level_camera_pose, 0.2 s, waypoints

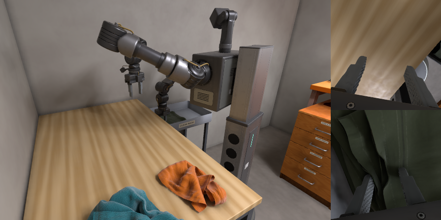R -23 656 1287, 0 100 0, 87 0 49, 41. L -176 339 1053, 1 100 1, 66 -1 75, 61. Base. Camera 1320, 0 39 92, 100 0 0
R494664572500600500587500549041 L456585513501600501566499575061 B500500500

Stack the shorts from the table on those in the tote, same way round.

R495664572500600500587500549033
